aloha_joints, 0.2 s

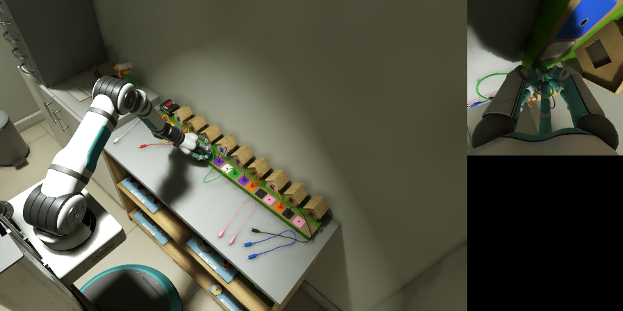R joints -23 63 90 -89 44 138, 705 83 57, 55 -52 -65, 54 -36 76, 13, tips 0 -13 147, 13 -4 147, 8 13 147, -8 13 147, -13 -4 147. Torso joints 775. Base. Camera 17 -603 1203, 51 39 -77, 66 -75 6
[-0.399, 1.106, 1.575, -1.554, 0.772, 2.413, 0.08, 0.000, -0.013, 0.147, 0.013, -0.004, 0.147, 0.008, 0.013, 0.147, -0.008, 0.013, 0.147, -0.013, -0.004, 0.147, 0.775, 0.000, 0.000, 0.000]

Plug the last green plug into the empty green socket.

[-0.392, 1.118, 1.565, -1.539, 0.749, 2.396, 0.00, 0.000, -0.013, 0.146, 0.013, -0.004, 0.147, 0.002, 0.005, 0.142, -0.001, 0.006, 0.143, -0.013, -0.004, 0.147, 0.774, 0.000, 0.000, 0.000]
